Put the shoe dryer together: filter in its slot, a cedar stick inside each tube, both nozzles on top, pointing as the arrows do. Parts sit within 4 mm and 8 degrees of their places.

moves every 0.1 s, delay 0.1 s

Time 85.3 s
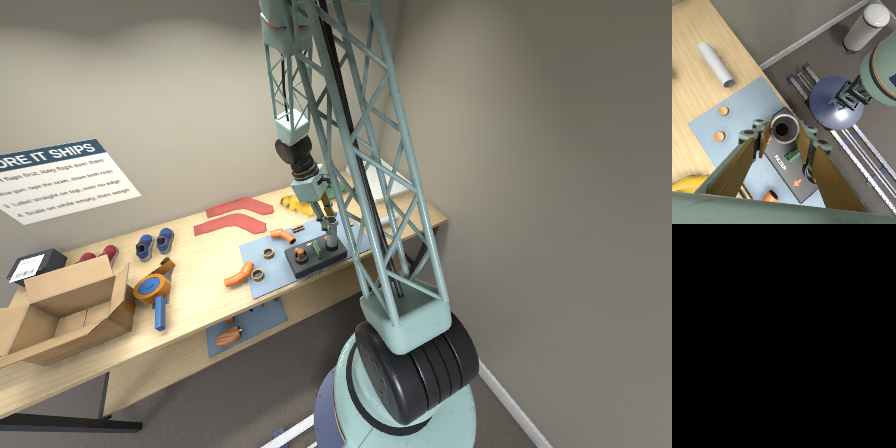C546 R492664404533594490471500404044e484477370

hold
hold
R500500500500500500521
hold
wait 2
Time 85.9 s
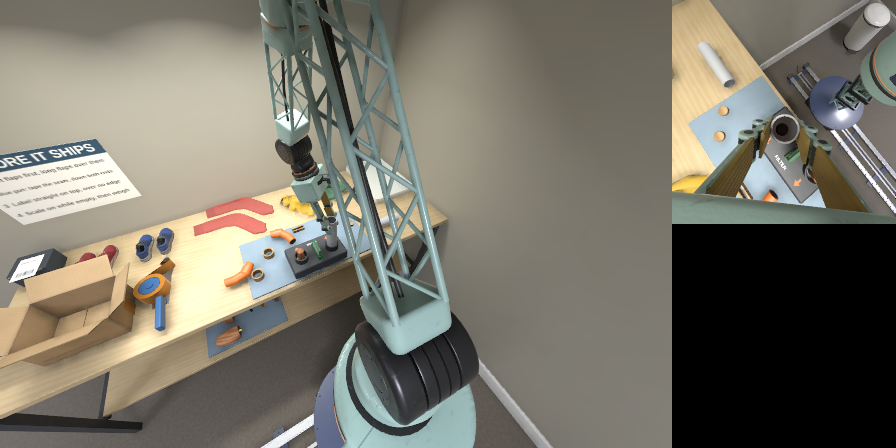C546 R492664404533594490471500404049e484477369

hold
hold
R499498500
R497494501
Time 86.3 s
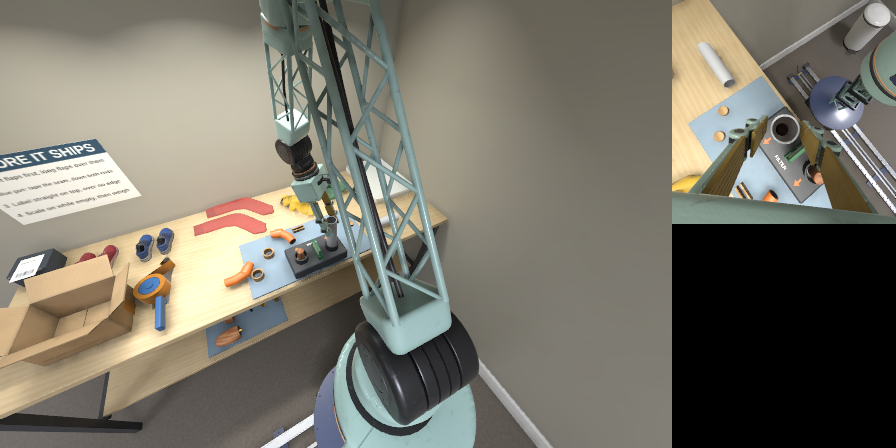C546 R492664404533594490471500404065e484477369

R494486502
R490473503
R489463505
R491460507500500501500
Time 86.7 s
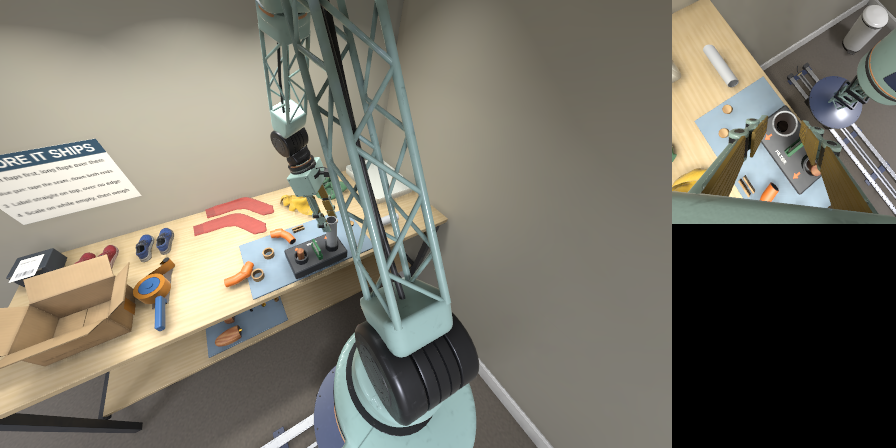C546 R489656404533594491471500404065e484473365

R500466512499499502500
R515476519499497503500
R529488525499494505504
R539500529499491508500
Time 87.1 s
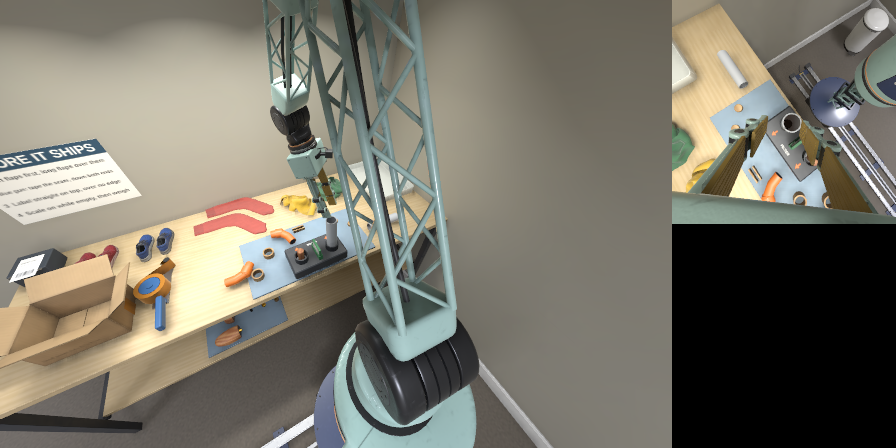C546 R491643410529595491474499403065e491466357

R544508530499490511500
R546514529500489512500
R545517527500488512500
R543519525500488511500
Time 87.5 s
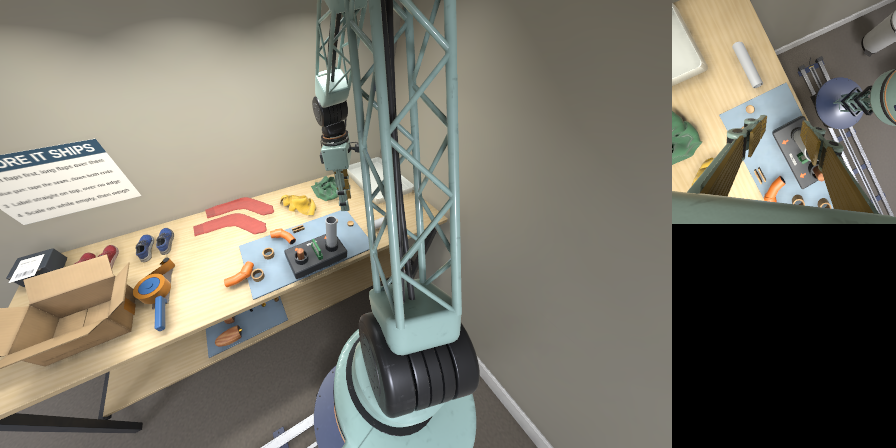C546 R509647423515599492490493401069e507466363

R542520525501489511500
R541521524501489511500
R541521523501489510500
R540523524501489510500
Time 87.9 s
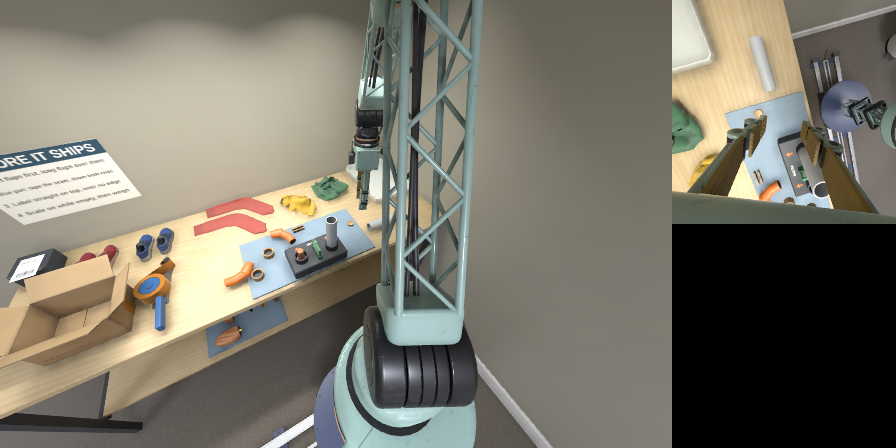C546 R526655433499600492508492401069e525472373

R541525523500488511500
R542527523500488512500
R542528524501488512500
R541528523501488512500
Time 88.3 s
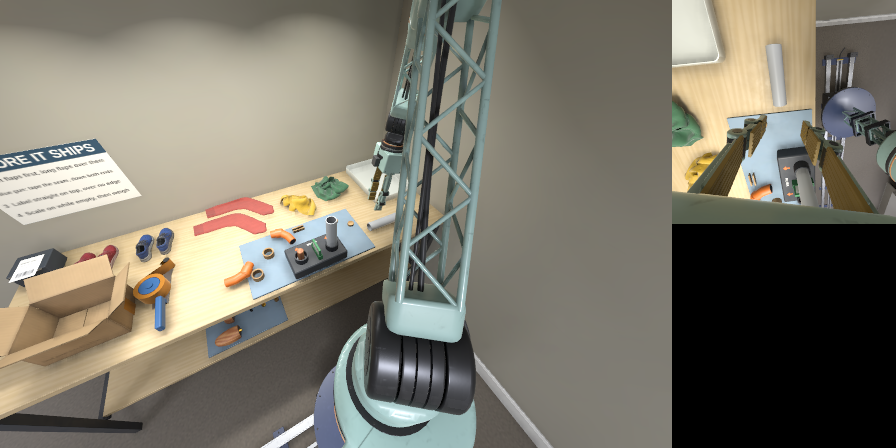C546 R543666443483598488526493404069e544483385

R540530523501489512500
R539533523500490510500
R535532520501492508500
R529531517501495505500
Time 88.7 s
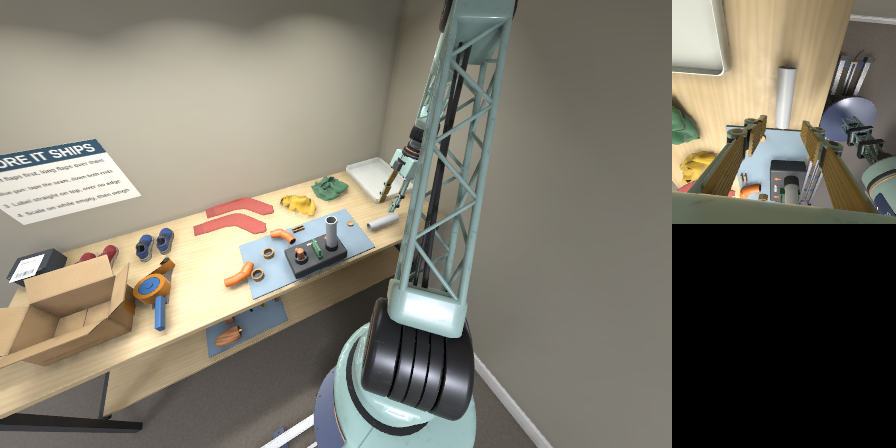C546 R560678452469594483542497409069e563502398

R521526511501498503500
R511520507
R503512503502500499500
R500505500
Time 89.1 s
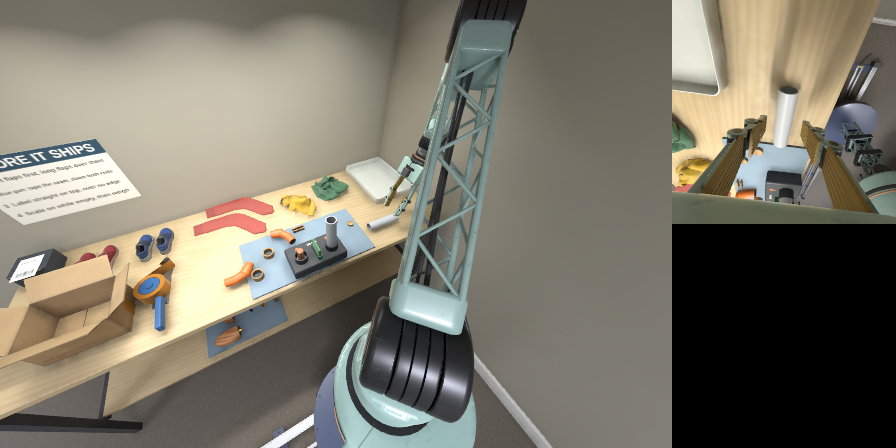C546 R568689457465592482545500411069e573516405

hold
hold
hold
R498504500
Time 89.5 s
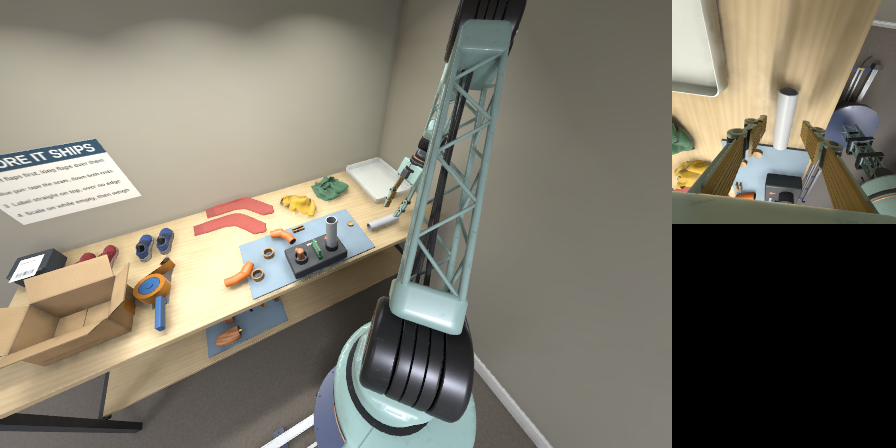C546 R568689457466593483545500411069e573516405

R496510498
R491520495
R487528493500499499500
R487532493
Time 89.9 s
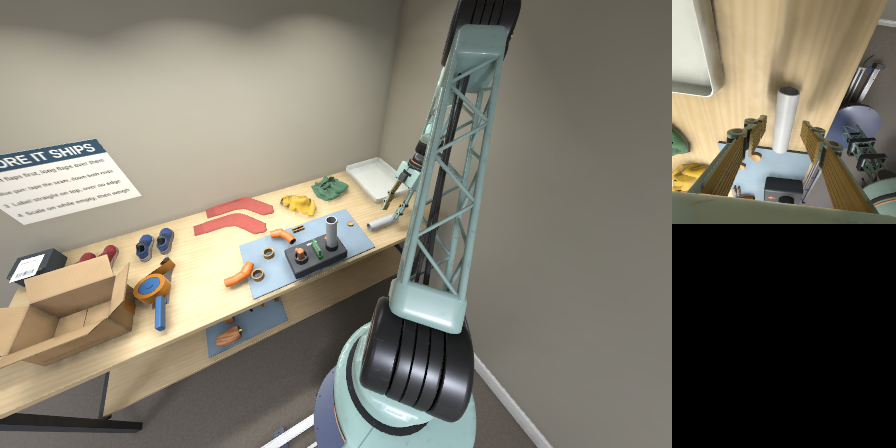C546 R565695455466593483545500411069e573518407

R488529494
R493521496
R495513498
hold
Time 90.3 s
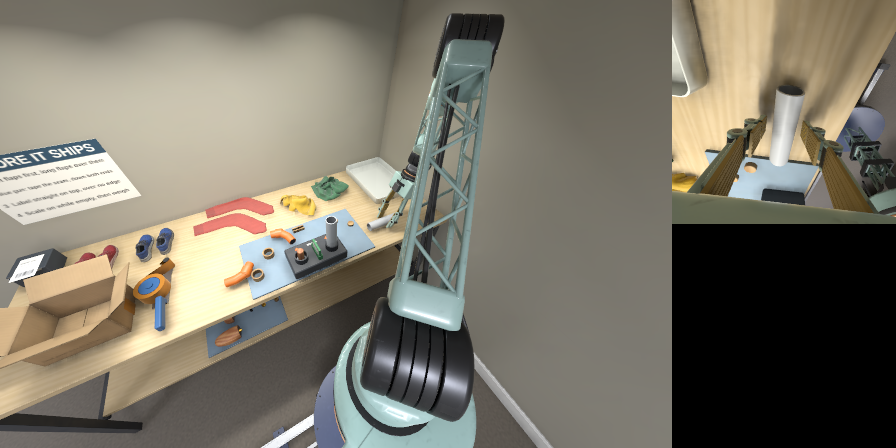C546 R561706453467593483546500411069e571525411

hold
R500500500
R500500500500500500460
R500501500500500500460
R500500500500500500460
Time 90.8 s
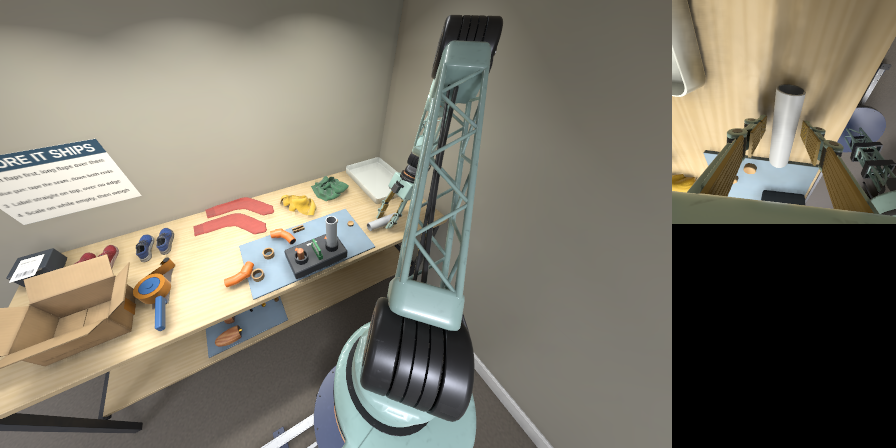C546 R561707453467593483546500411069e571526411

R500500500500500500460
R500500500500500500460
R500500500500500500490
R500500500500500500490
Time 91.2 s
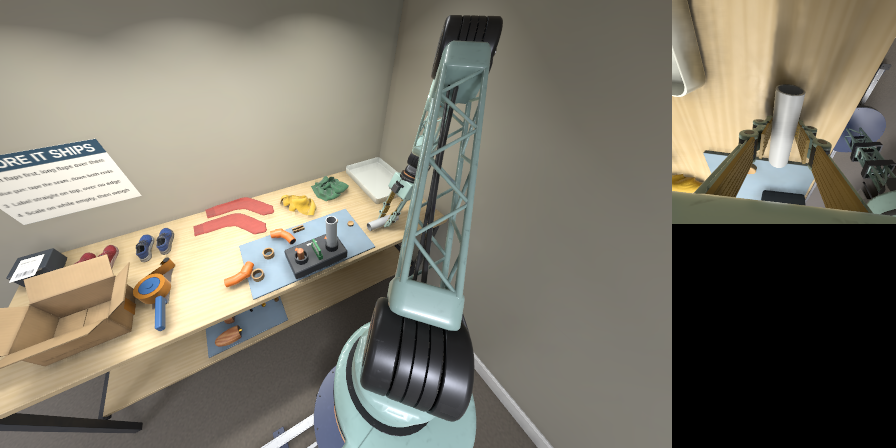C546 R561707453467593483546500411043e571526412

R500500500500500500490
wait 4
R500494500
R499486500
R492474499501500499500
R483465499501500498500
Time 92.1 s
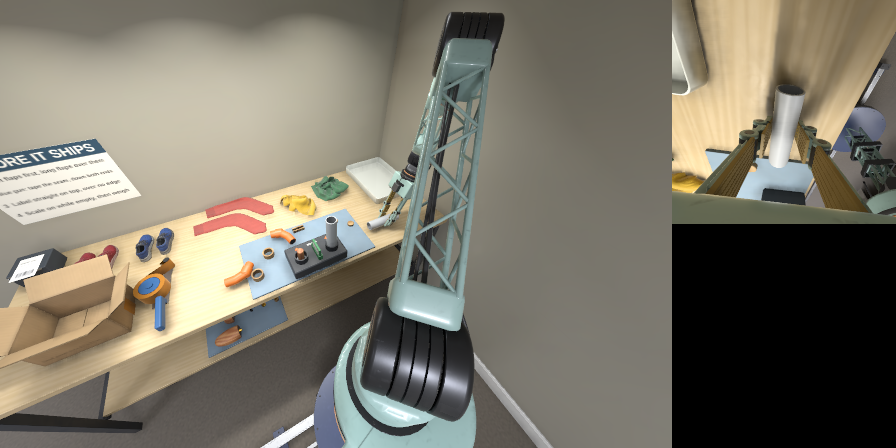C546 R561704453467593483546500411043e570524410

R472460498502500495500
R464459497503500492500
R460461494505500488500
R459462492506499486500
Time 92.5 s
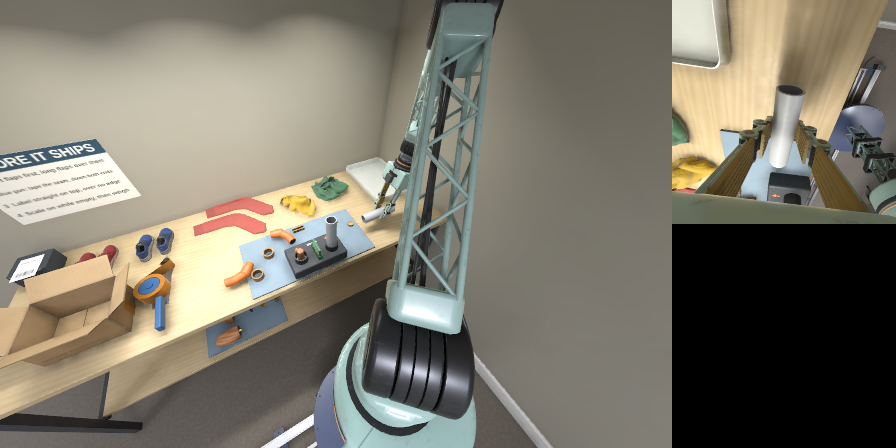C546 R550689452474596488545501411043e558507403

R460465491507499485500
R461467491506500485500
R465471491506500486500
R468476491505499487500
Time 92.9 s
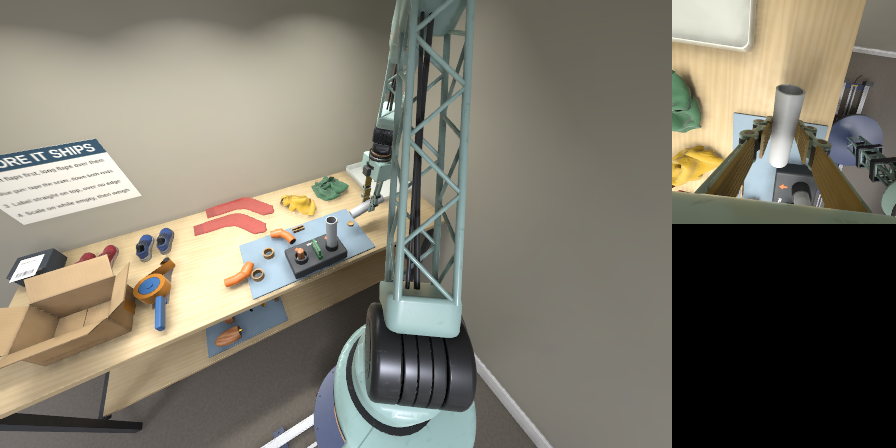C546 R534674448495600499546501411043e535487390

R471479490505500488500
R472480490505500489500
R473480489505500489500
R473481487504500489500
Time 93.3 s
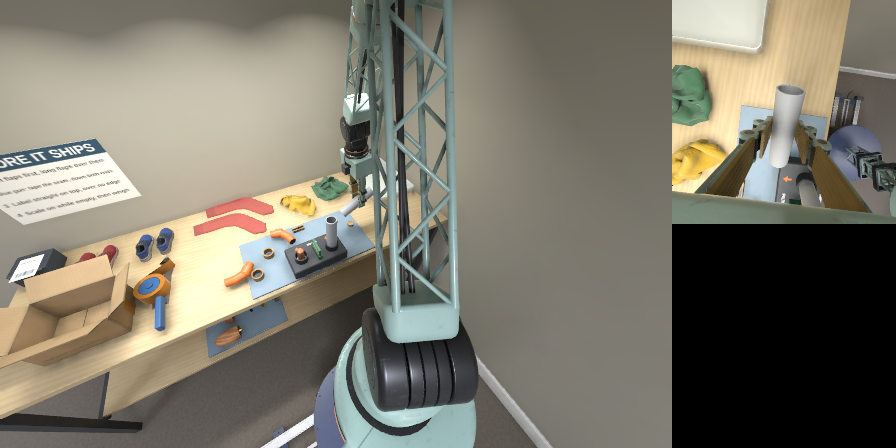C546 R521664444512599508546501411043e516478380

R471481486505500488500
R470480484506500487500
R468480483507501487500
R467480480506501486500
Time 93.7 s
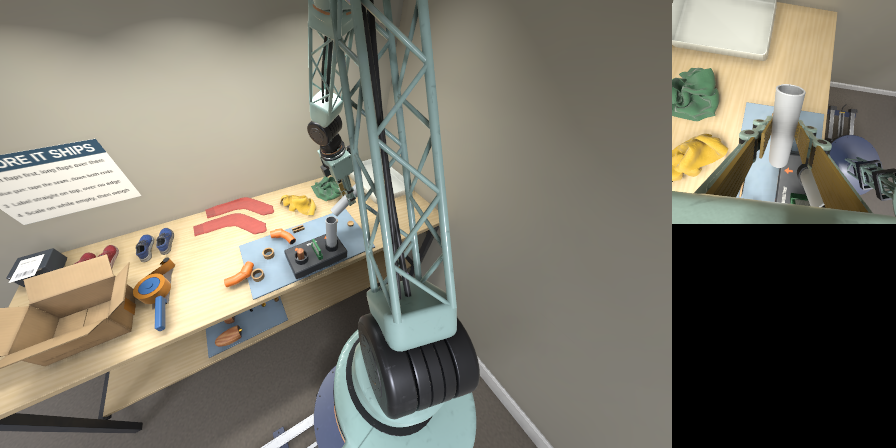C546 R509656438528595516547501412043e500472370

R466481479506500486500
R466483477506500485500
R468484475507501486500
R468486473507501486500
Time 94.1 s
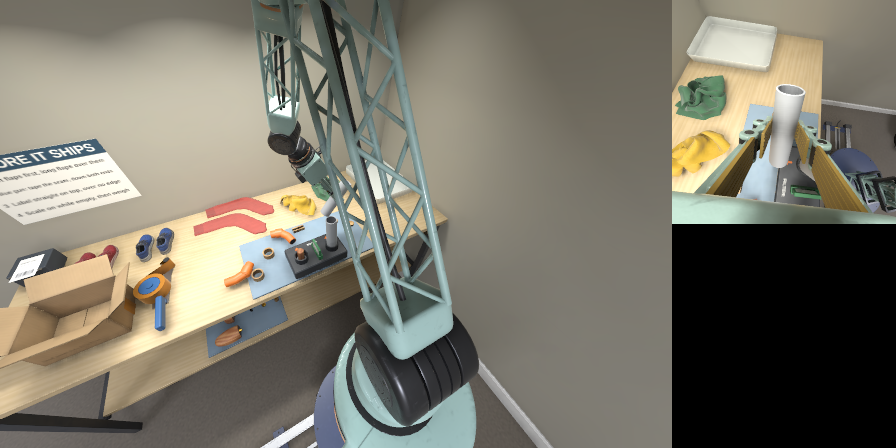C546 R495648429546585525547501412043e481471360

R469488471506501486500
R468490469506500485500
R469493467506501485500
R469495464507501484500
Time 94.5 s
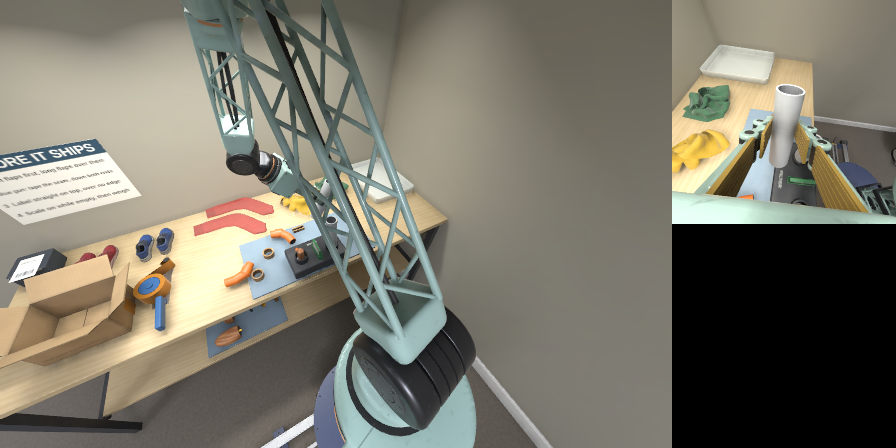C546 R481642418561571534548501412043e461474351

R469499461507501484500
R470503458507501483500
R472511456506502485500
R474521457505502487500
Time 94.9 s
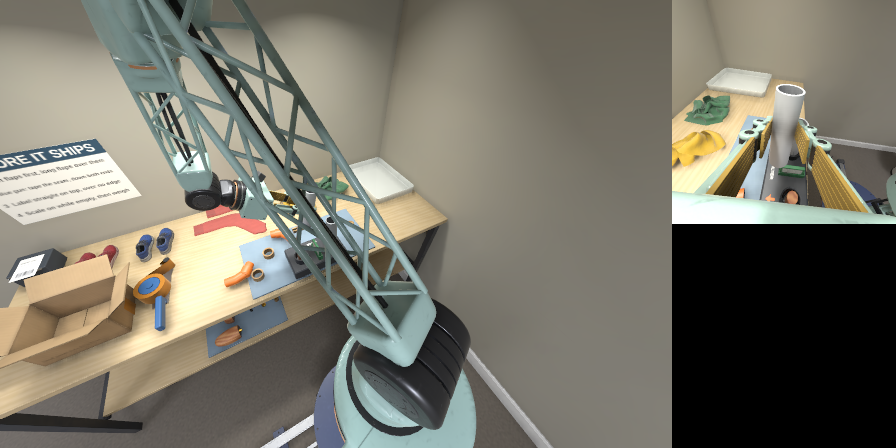C546 R468640402575552542548501412043e436485343

R480529463503502491500
R488533473502502494500
R496529485
R499522494
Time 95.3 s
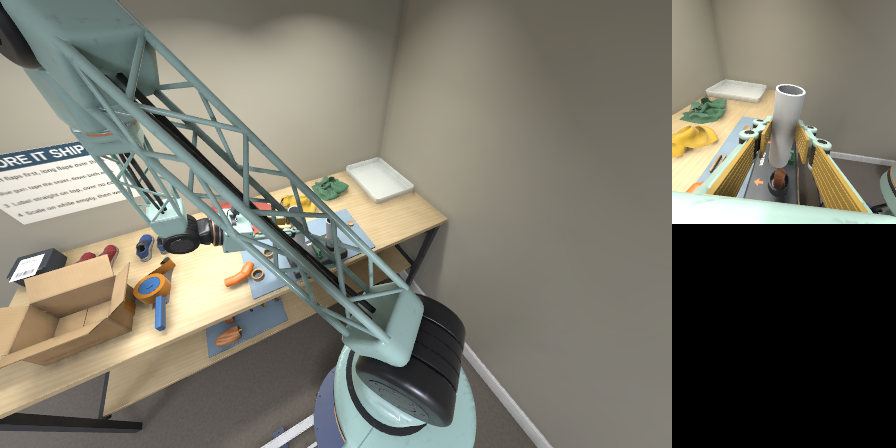C546 R459652386582536545548501412043e410507337

R501513498498501501500
hold
hold
hold
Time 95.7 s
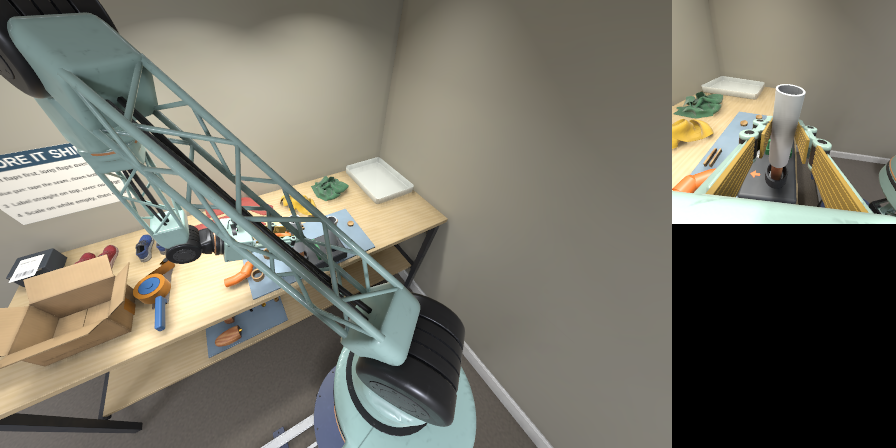C546 R459657385582536544547500412043e409510338

R500505500
R500512500
R500519500
R500523500
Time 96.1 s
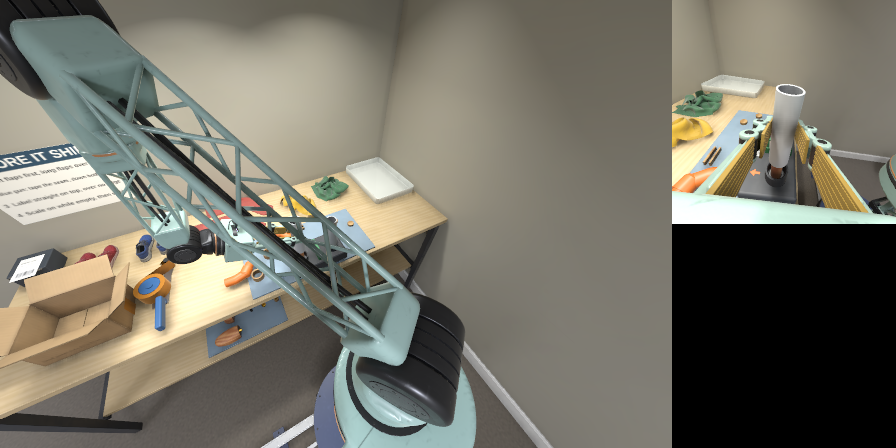C546 R458659385582537543547500412043e408511338

R500521500
R500517500
R500513500
R500512500
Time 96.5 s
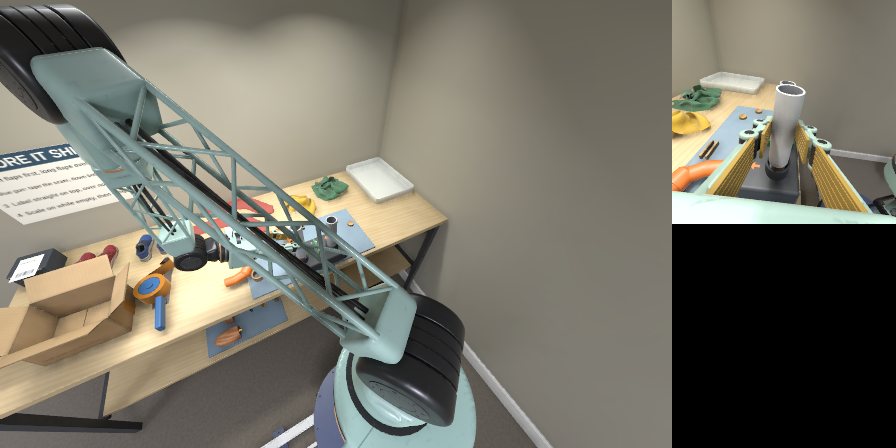C546 R459667385583536543547500412043e403520341

R500514500
R501515501
R500512500
R500510500
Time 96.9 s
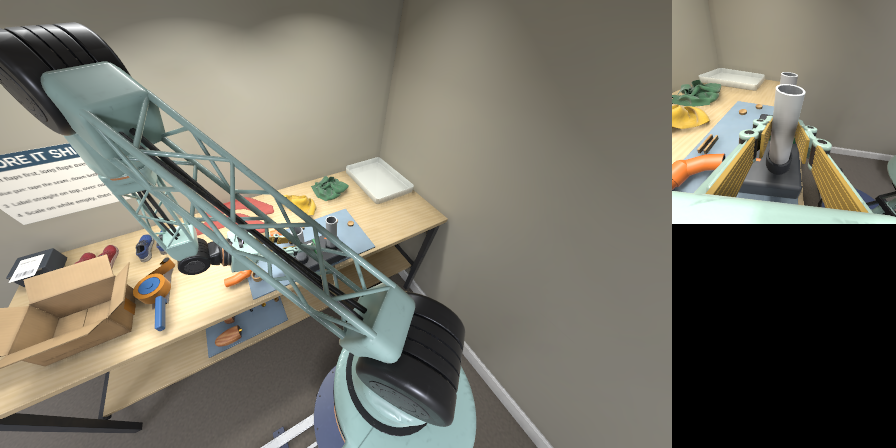C546 R459673385582537543547500412043e401524342

R500506500
hold
hold
R500500500500500500500
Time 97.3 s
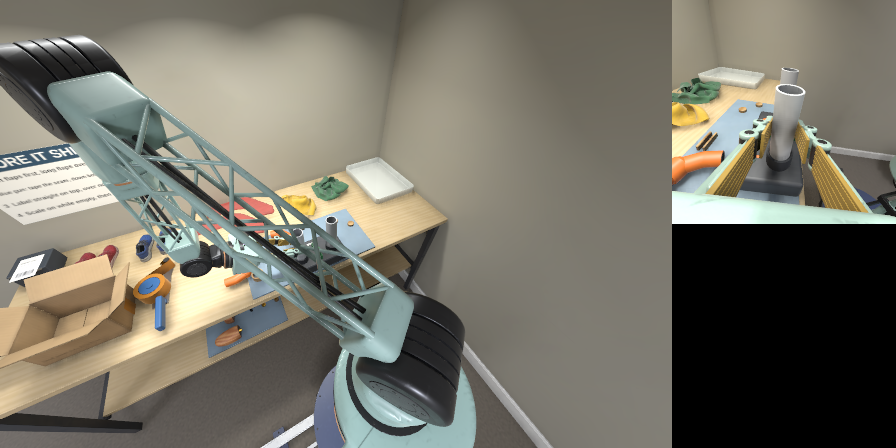C546 R459675385582536544547500412043e400527343

hold
hold
hold
R500500500500500500522
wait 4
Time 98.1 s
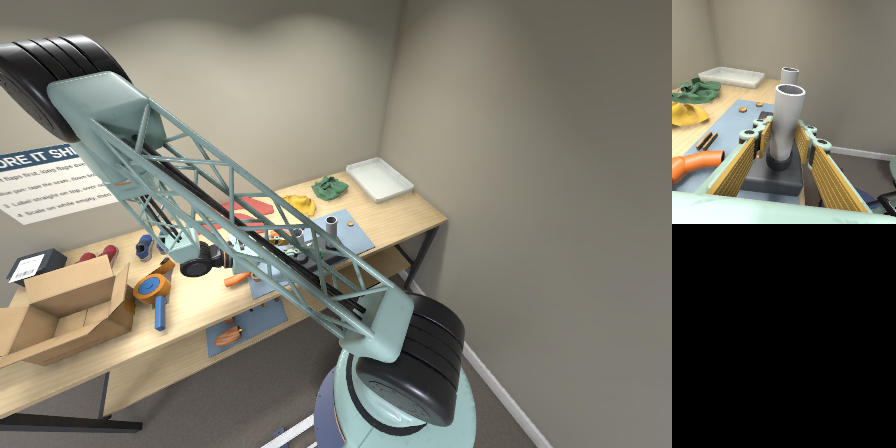C546 R459675385582536544547500412043e400527343

hold
hold
hold
hold
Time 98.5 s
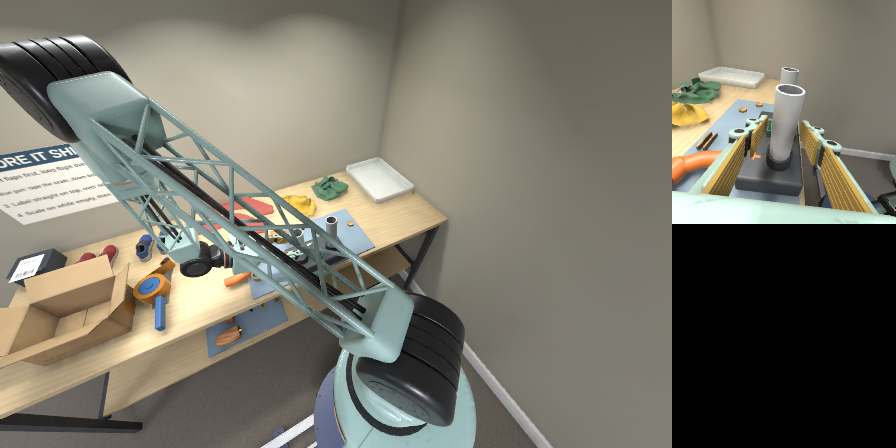C546 R459675385582536544547500412065e400527343

R496499498
R491497495
R480493490
R470490486500500501500
R459492483499501501500
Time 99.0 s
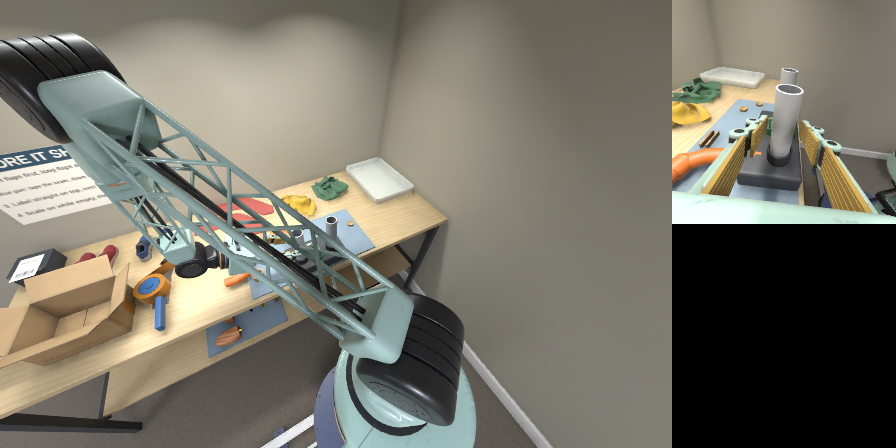C546 R454674383582537544547500412065e399526339

R453496484499502502495
R448500485499503502500
R447502485499504503500
R446506485498504504500
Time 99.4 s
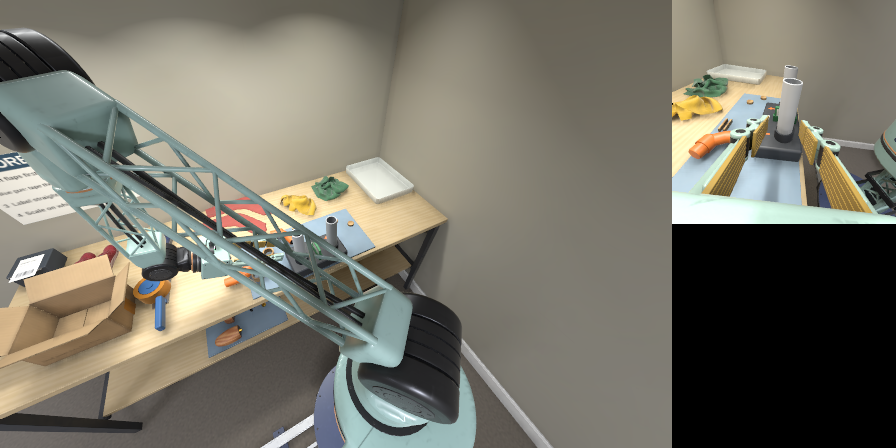C546 R436672376582539541545500411060e395524329

R447508486498504504500
R448509487498504504500
R447510487499504505500
R447512487499503505500
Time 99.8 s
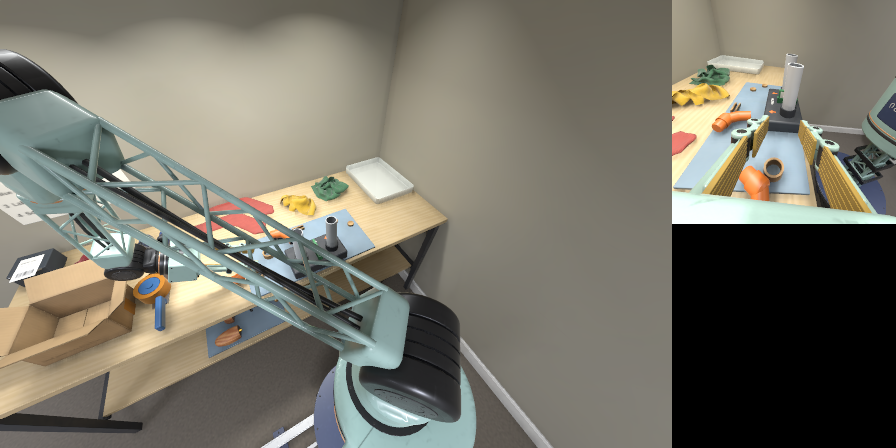C546 R413674370582544535539500408060e390529324

R448513487498503505500
R448515487498503505500
R449516487498504505500
R449518488499504504500
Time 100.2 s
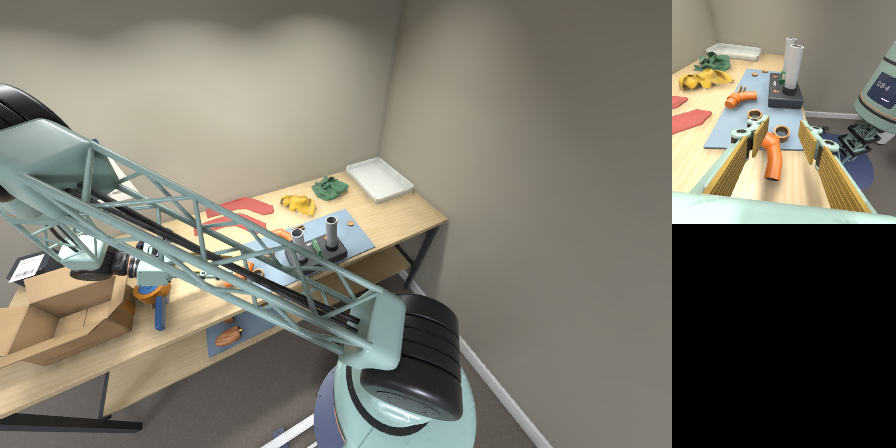C546 R391679364581550530534500406060e384538319

R451520489499503504500
R457520490499502504500
R465520492
R480517496
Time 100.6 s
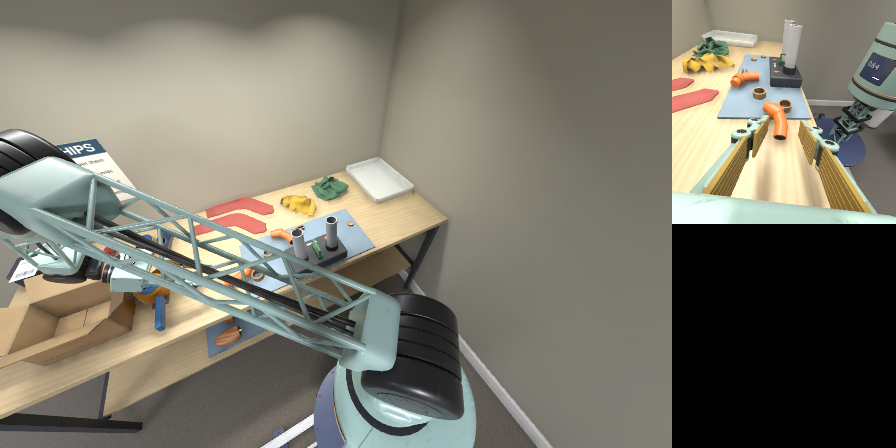C546 R371686359580554524529500404060e378552317

R492514498
R499508501
hold
hold
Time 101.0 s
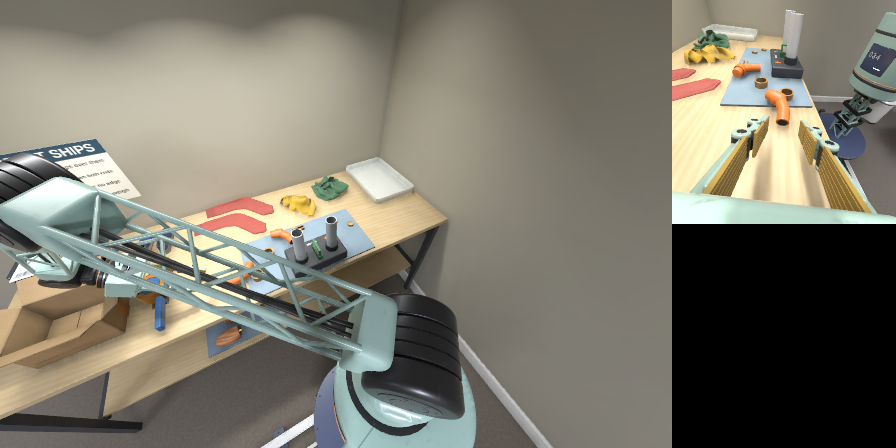C546 R365692358580555524529500404060e376559316

hold
R505504501
R513509504
R525518508
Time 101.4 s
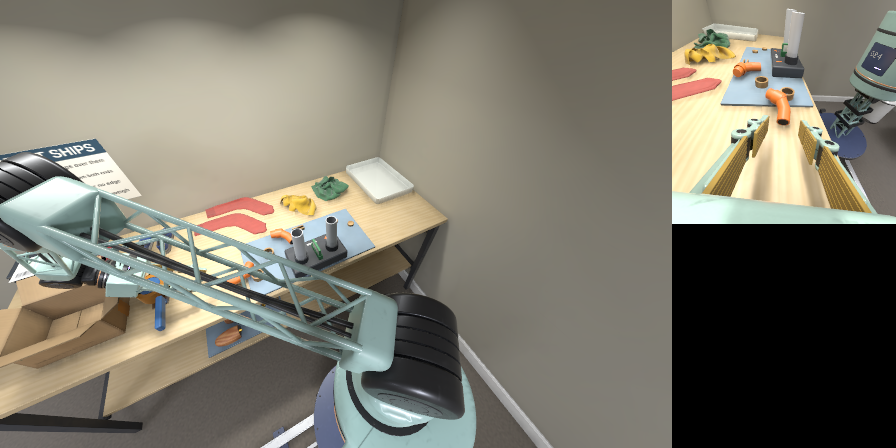C546 R366692358580555525529500404060e376559316

R534524510
R537526511
R534524510
R525517508500501501500
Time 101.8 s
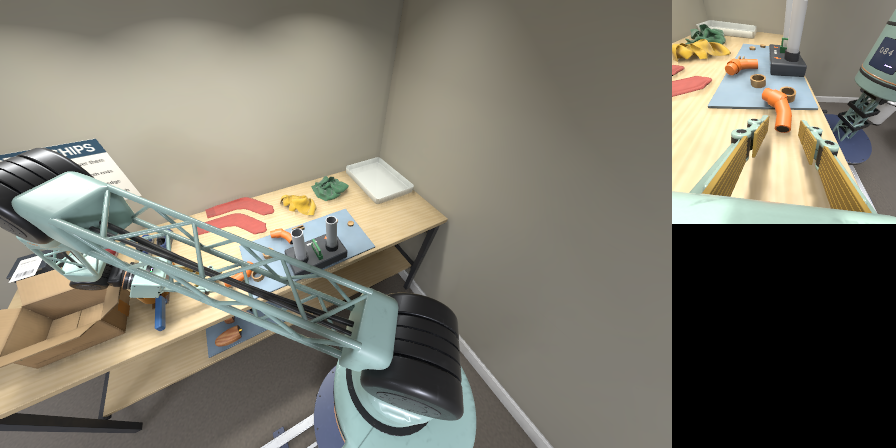C546 R379701362580555525529500404060e377559321

R516511505
R507504502
hold
hold
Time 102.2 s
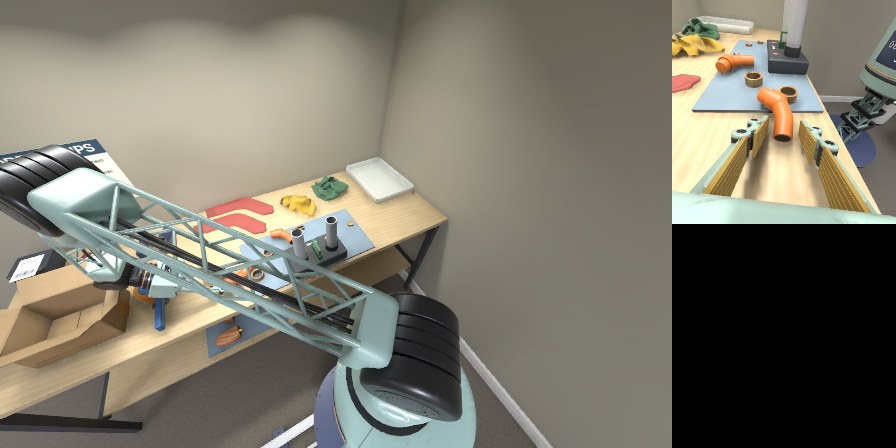C546 R386707364580555524529500404060e378560324

R499500500500500500460
R500500500500500500460
R500500500500500500460
R500500500500500500460
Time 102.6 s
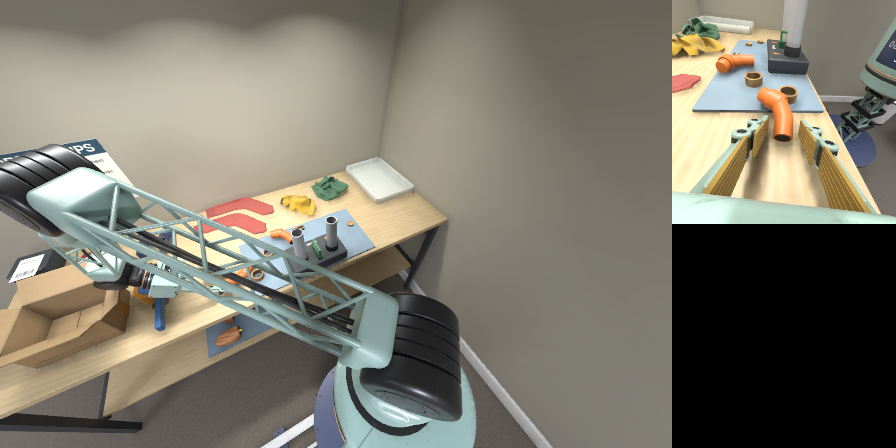C546 R386707364580556524529500404056e378560324

R500500500500500500460
R500500500500500500490
R500500500500500500490
R500500500500500500490
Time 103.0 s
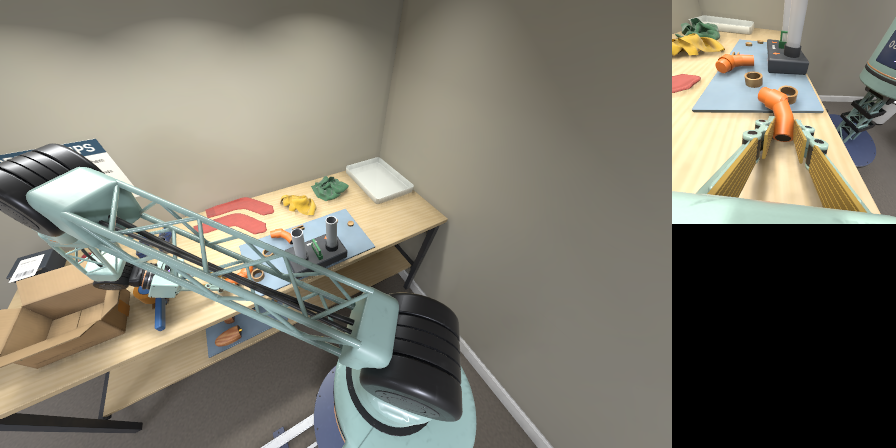C546 R386707364580556524529500404036e378559324

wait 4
R500494500
R500485501
R503470502498501502500
R506458503496503503500
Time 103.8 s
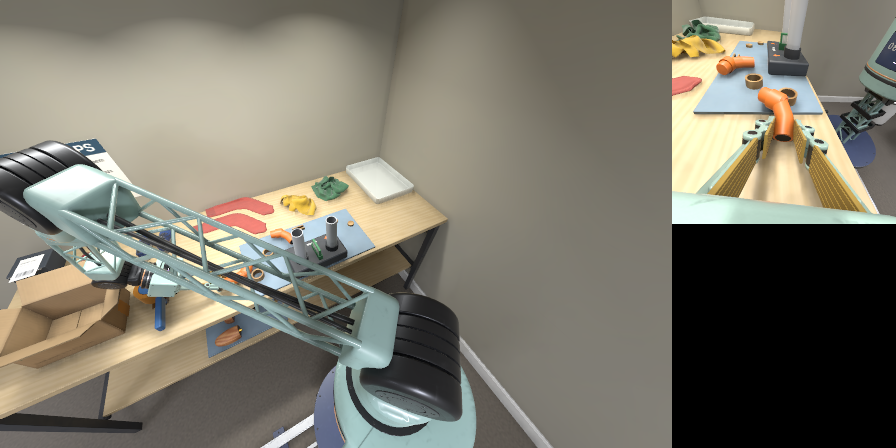C546 R386704364580556524529500404036e379557324

R511452505492506507500
R514453507489509509500
R516458508486511511500
R516463508486511511500
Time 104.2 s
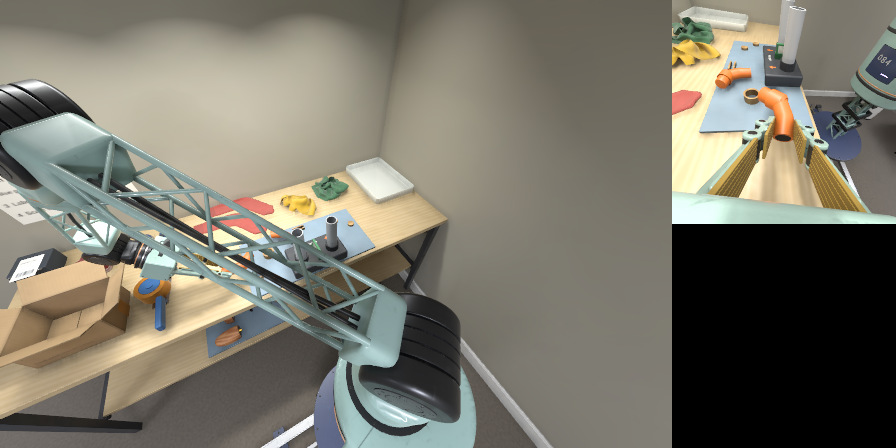C546 R390686366575565514524494403036e390534329

R517467509486511511500
R517468509486511511500
R518468510485510511500
R519469510485510512500
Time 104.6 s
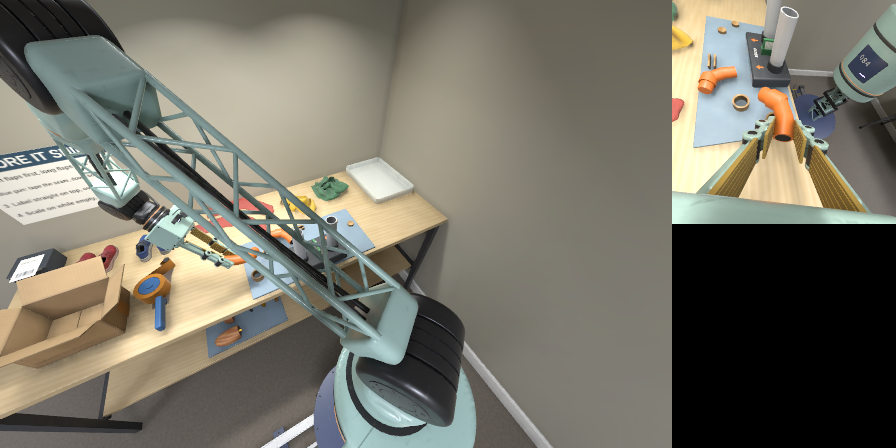C546 R397672369563577491512478403036e408514341

R520470511486510512500
R521470511486511512500
R521471511485511511500
R522472512485510511500
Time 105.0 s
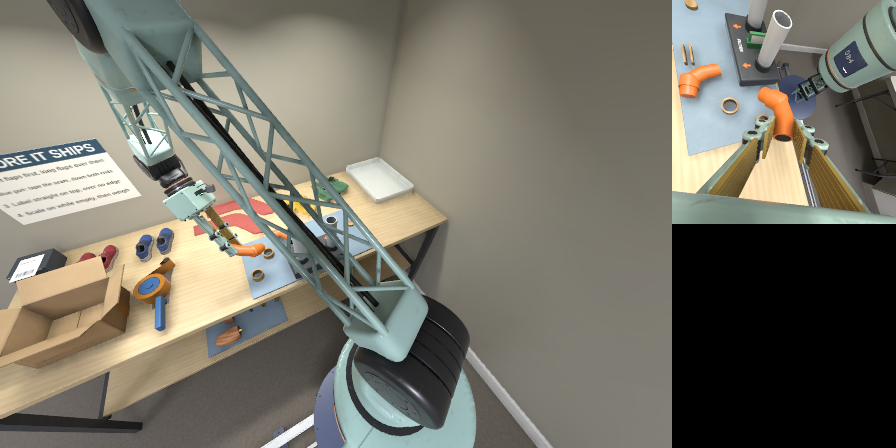C546 R405659374546583468505461408036e428499353

R523473512485510512500
R524474512485510512500
R525474513485510512500
R525476513485509511500
